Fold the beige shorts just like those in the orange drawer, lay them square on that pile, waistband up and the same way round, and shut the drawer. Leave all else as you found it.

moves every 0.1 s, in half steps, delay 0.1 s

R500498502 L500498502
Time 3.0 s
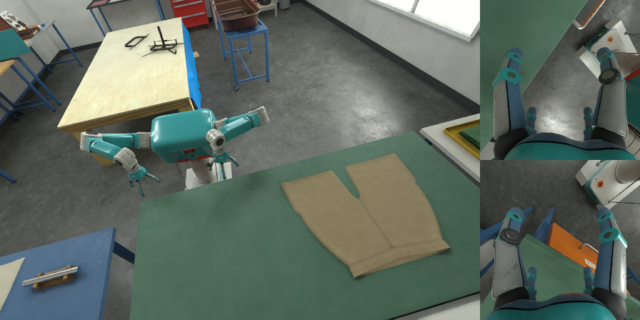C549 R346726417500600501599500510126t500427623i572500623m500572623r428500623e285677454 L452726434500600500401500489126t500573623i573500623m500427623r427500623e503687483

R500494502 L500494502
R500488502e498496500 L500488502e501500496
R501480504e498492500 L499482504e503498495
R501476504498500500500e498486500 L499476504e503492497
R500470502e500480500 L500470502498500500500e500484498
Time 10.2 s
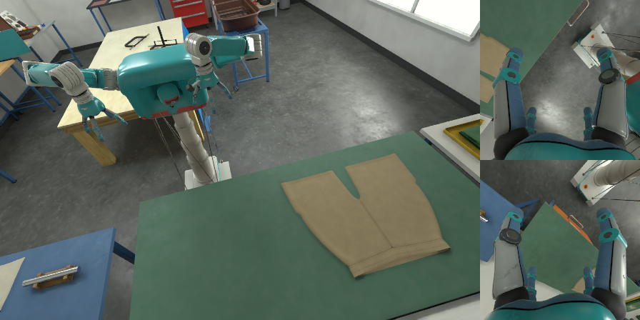C549 R356626415500600500598500519126t500427623i572500623m500572623r428500623e296585452 L460626441500600500402500480126t500573623i573500623m500427623r427500623e501601492

hold
R496496502 L496498502
R496496507500500500500 L497496505
hold
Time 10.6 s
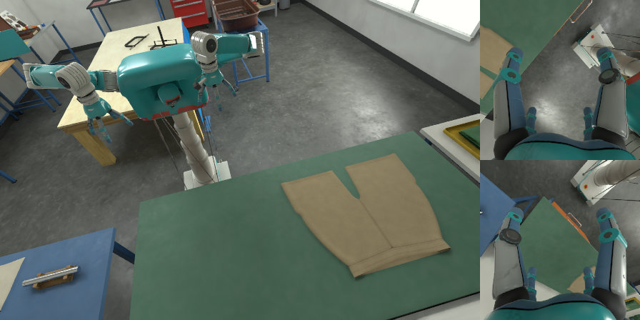C549 R360626413500600500597500523126t500427623i572500623m500572623r428500623e298585449 L463626443500600501403500477126t500573623i573500623m500427623r427500623e502601497

R500498500
hold
hold
L500496504
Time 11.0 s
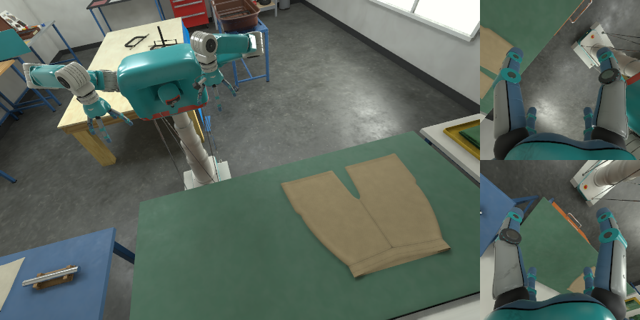C549 R360626413500600500597500523126t500427623i572500623m500572623r428500623e298585449 L463626443500600501403500477126t500573623i573500623m500427623r427500623e502601497

hold
L499500502t500497500i497500500m500503500r503500500 B500500500
L482528503495506497500t500489500i489500500m500511500r511500500e505496508
L462562507488512493500t500488500i488500500m500512500r512500500e507504507
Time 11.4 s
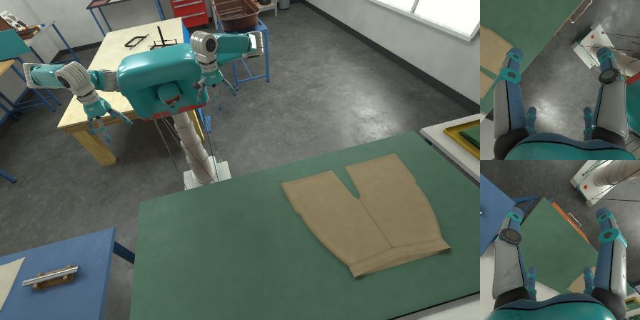C549 R360626413500600500597500523126t500427623i572500623m500572623r428500623e298585449 L463626444500600501403500477126t500572623i572500623m500428623r428500623e502601497

L450582508484516492500t500490500i489500500m500511500r511500500e507516500
L448588507482518491500t500493500i489500500m500511500r511500500e505526492
L451588507482518491500t500494500i489500500m500511500r511500500
L450586508484516492500t500495500i489500500m500511500r511500500
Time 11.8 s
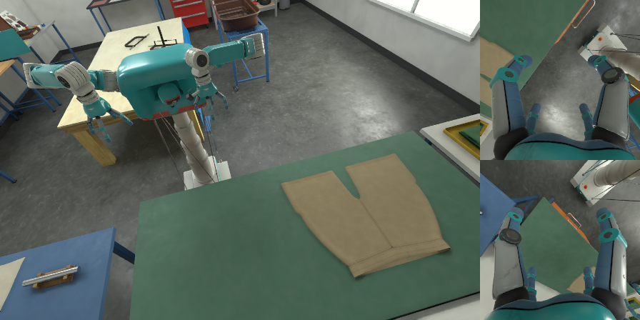C549 R360626413500600500597500523126t500427623i572500623m500572623r428500623e298585449 L454643444506599490401505487103t500559623i558500623m500442623r442500623e503603497

L448586507484516492500t500495500i489500500m500511500r511500500
L448586507482518491500t500494500i489500500m500511500r511500500
L450586508482518491500t500492500i489500500m500511500r511500500
L450586508484516492500t500491500i488500500m500512500r512500500
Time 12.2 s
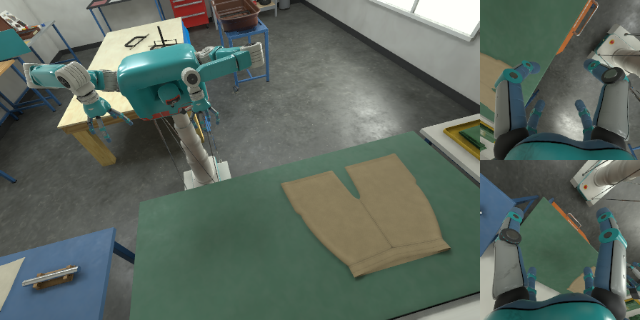C549 R360626413500600500597500523126t500427623i572500623m500572623r428500623e298585449 L443662445511597477401511499084t500552624i545500624m500455624r455500624e501611491

L450586508484516492500t500491500i488500500m500512500r512500500
L448588507484516492500t500491500i494500500m500506500r506500500
L450586508482518491500t500488500i495500500m500505500r505500500
L450586508482518491500t500498499i496500499m500504499r504500499
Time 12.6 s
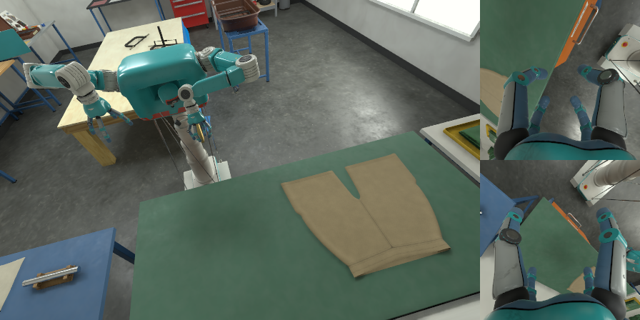C549 R360626413500600500597500523126t500427623i572500623m500572623r428500623e298585449 L433681445514592464402518509061t500541624i533500624m500467624r467500624e494621482

L450588508482516491500t500491497i484500495m500515495r515500495
L451588507484516492500t500495500i499500500m500501500r501500500
L449586506484516492500t500490498i490500497m500510497r510500497e437562472
L451586507482518491500t500498501i507500502m500493502r493500502
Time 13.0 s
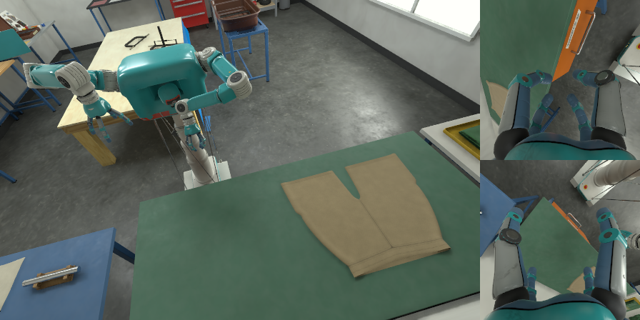C549 R360626413500600500597500523126t500427623i572500623m500572623r428500623e298585449 L422700446515586451405527519042t500532622i524500621m500476621r476500621e483635474

L455588504483516489500m500495501
L463592503485512490500r493500502
L471594498486510491500
L476596497486510491500
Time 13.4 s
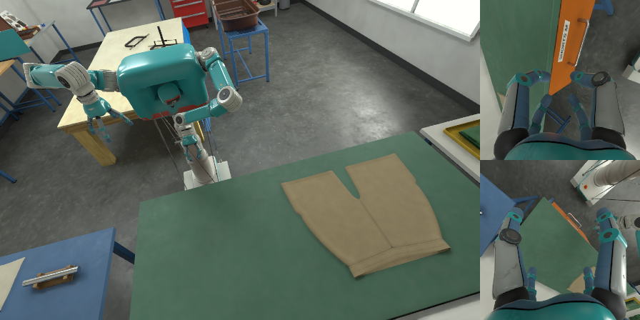C549 R360626413500600500597500523126t500427623i572500623m500572623r428500623e298585449 L413720446515578439410537525045t500530623i529500623m500471623r471500623e470649470

L477598495488508490500e435550502
L480598494488508490500e414532498
L479596492488508490500e419540508
L481596493488508490500e435564525
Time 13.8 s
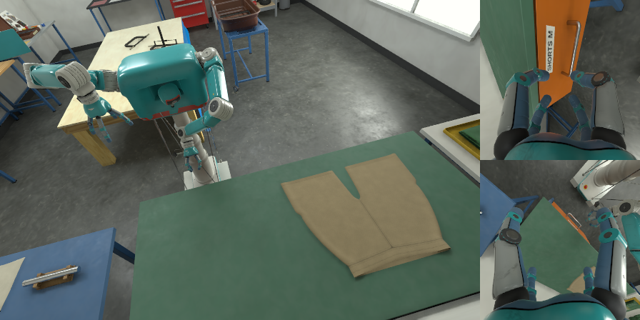C549 R360626413500600500597500523126t500427623i572500623m500572623r428500623e298585449 L408742444516571431415546527046t500530623i530500623m500470623r470500623e455660471

L482598495488506490500e437572536
L482596495489506491500e429566541
L485564498492506495500e447542531
L494522498
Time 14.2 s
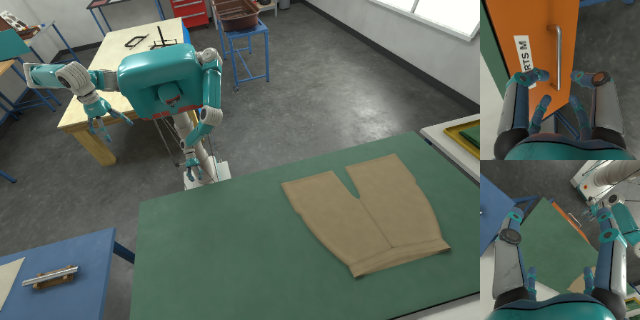C549 R360626413500600500597500523126t500427623i572500623m500572623r428500623e298585449 L404763442518563424421555527046t500530623i530500623m500470623r470500623e440674477

hold
hold
hold
hold
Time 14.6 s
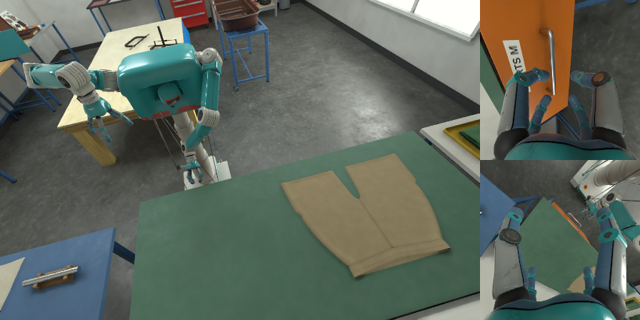C549 R360626413500600500597500523126t500427623i572500623m500572623r428500623e298585449 L403766442517561423421556527046t500530623i530500623m500470623r470500623e438676479

L501496503
L501494503
hold
hold
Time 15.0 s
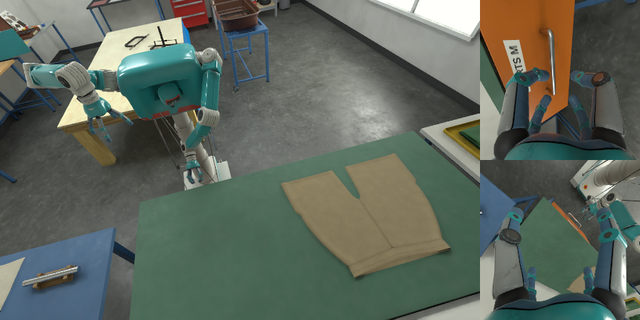C549 R360626413500600500597500523126t500427623i572500623m500572623r428500623e298585449 L403766442517562423421556527046t500530623i530500623m500470623r470500623e438676479

hold
L500498500
L500500496
L503502492
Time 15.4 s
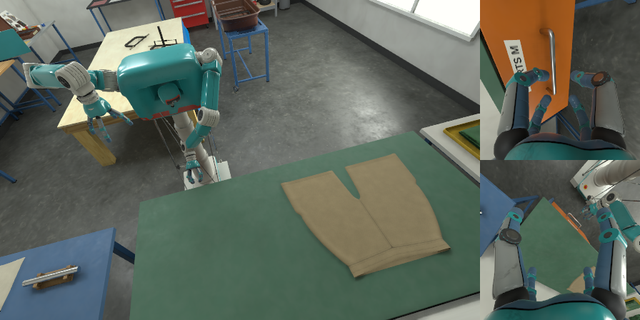C549 R360626413500600500597500523126t500427623i572500623m500572623r428500623e298585449 L403766442517561423421556527046t500530623i530500623m500470623r470500623e438676479

L503502492
L504500490
L504500490
L504500490
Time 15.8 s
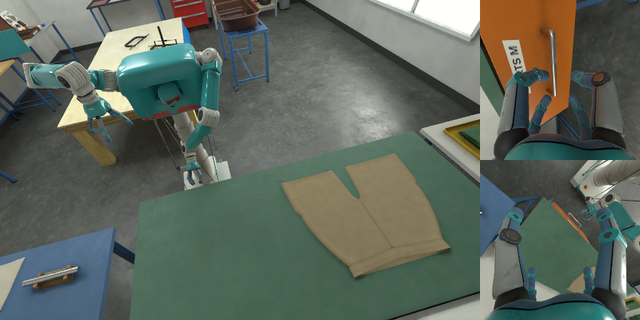C549 R360626413500600500597500523126t500427623i572500623m500572623r428500623e298585449 L404766440517562423421556527046t500530623i530500623m500470623r470500623e438676479

L503502492
L502502489
L502502489
L503500492
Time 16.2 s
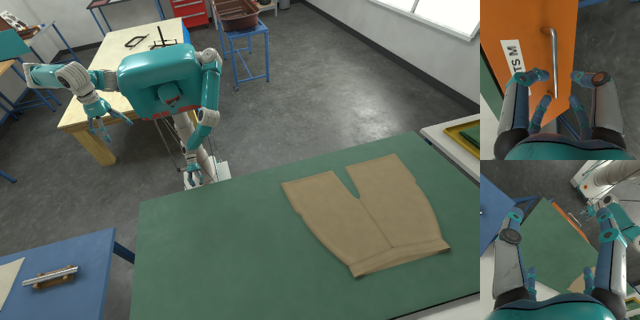C549 R360626413500600500597500523126t500427623i572500623m500572623r428500623e298585449 L405767437517561423421556527046t500530623i530500623m500470623r470500623e438676479

L503500492500498500500
L504502490
L501502491
L502502489
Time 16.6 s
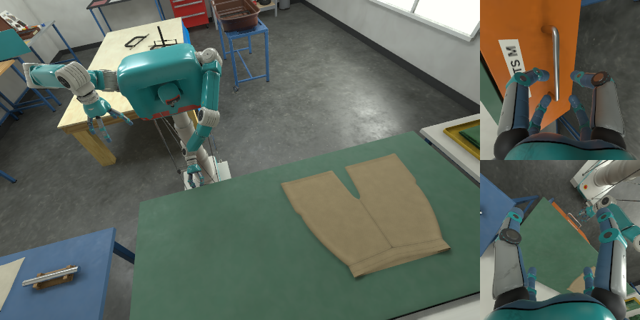C549 R360626413500600500597500523126t500427623i572500623m500572623r428500623e298585449 L405768435518562423421556526046t500530623i530500623m500470623r470500623e438677479

L504502490
L503502492
L503502492
L503502492
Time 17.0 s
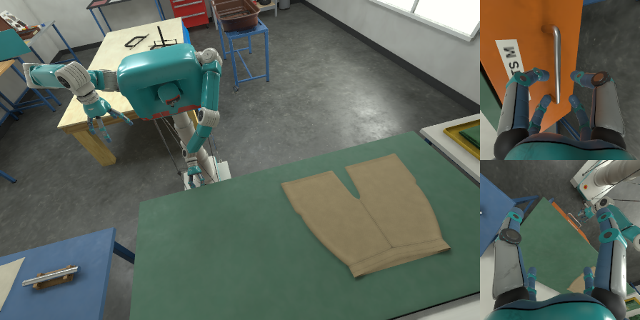C549 R360626413500600500597500523126t500427623i572500623m500572623r428500623e298585449 L406769433518562423421556526046t500530623i530500623m500470623r470500623e438677480

L503502492
L501502491
L501502491
L503504492
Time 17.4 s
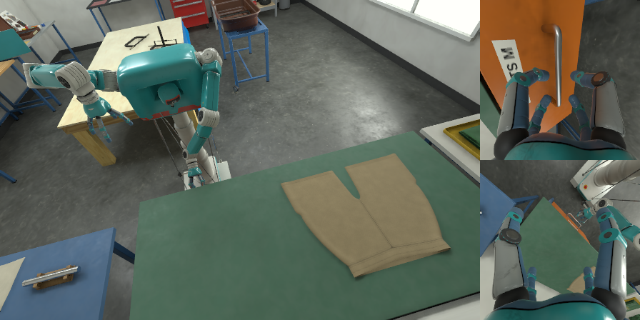C549 R360626413500600500597500523126t500427623i572500623m500572623r428500623e298585449 L406770431518562423421556526046t500530623i530500623m500470623r470500623e437678480

L503504492
L503504492
L503504492
L503504492
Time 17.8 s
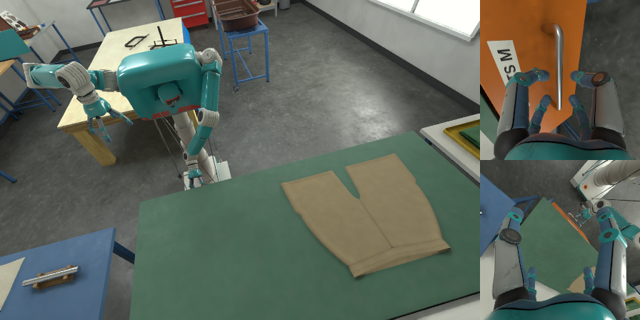C549 R360626413500600500597500523126t500427623i572500623m500572623r428500623e298585449 L407771429518562423421556526046t500530623i530500623m500470623r470500623e437679481

L502504494
L502504494
L500504493
L501504491
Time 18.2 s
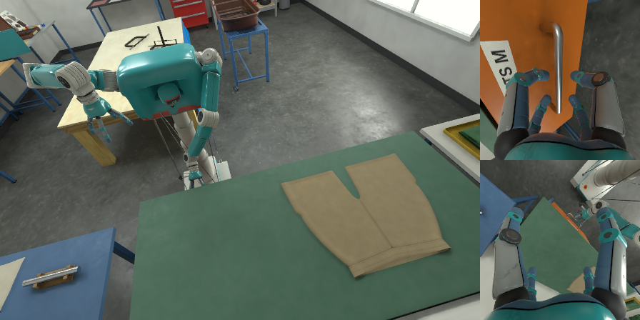C549 R360626413500600500597500523126t500427623i572500623m500572623r428500623e298585449 L407773427518562423421556526046t500530623i530500623m500470623r470500623e436681482

L503504492
L503504492
L502504494
hold
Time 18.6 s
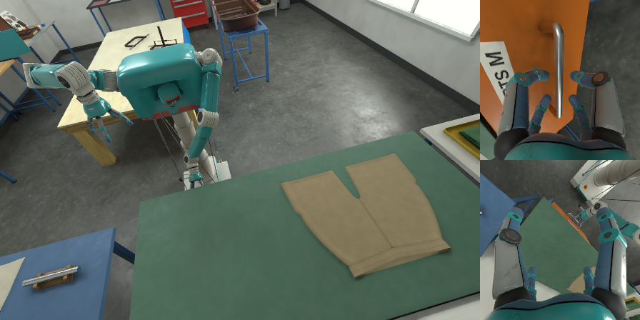C549 R360626413500600500597500523126t500427623i572500623m500572623r428500623e298585449 L408774425518562423421556526046t500530623i530500623m500470623r470500623e435682484

hold
L500498500
L501498498
L501500498
